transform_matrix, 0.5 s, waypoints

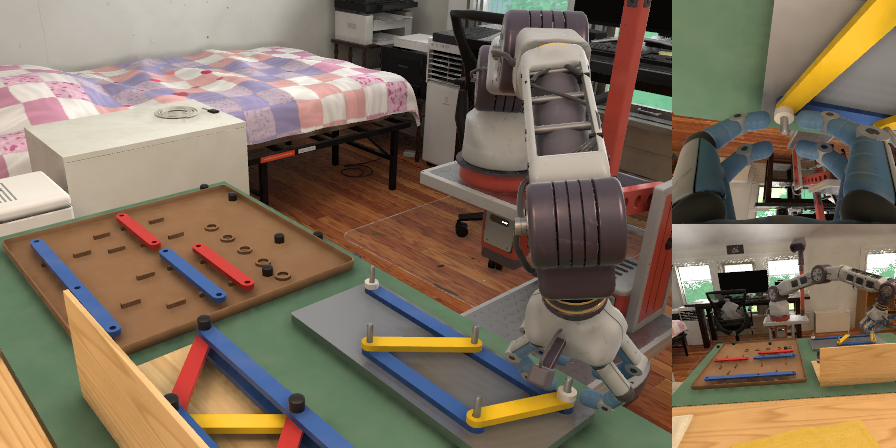R 795 495 40, -39 -10 -91, 25 -97 0, 25, tips 18 -20 131, 18 21 130, -18 20 131, -18 -20 131. Base. Camera 1381 802 508, -57 -71 -42, -78 62 1
matrix: 0.884 0.253 -0.394 0.795 0.233 -0.967 -0.099 0.495 -0.406 -0.004 -0.914 0.040; gripper: 0.025; thumb: 0.018 -0.020 0.131; index: 0.018 0.021 0.130; middle: -0.018 0.020 0.131; ring: -0.018 -0.020 0.131
base: 0.000 0.000 0.000

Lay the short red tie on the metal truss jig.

matrix: 0.884 0.253 -0.393 0.795 0.233 -0.967 -0.099 0.495 -0.406 -0.004 -0.914 0.084; thumb: 0.018 -0.021 0.131; index: 0.018 0.021 0.131
